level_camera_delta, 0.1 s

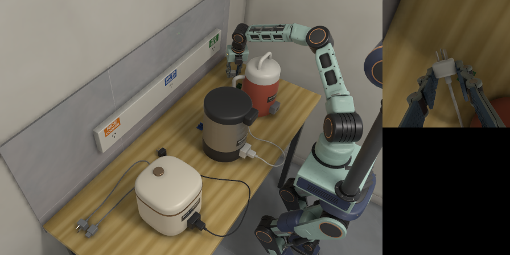R 219 1199 1510, -3 97 23, 99 0 12, 32. Base. Camera 1273, 0 73 69, 100 -1 0

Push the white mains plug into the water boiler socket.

R496496496500498500468 B500500500
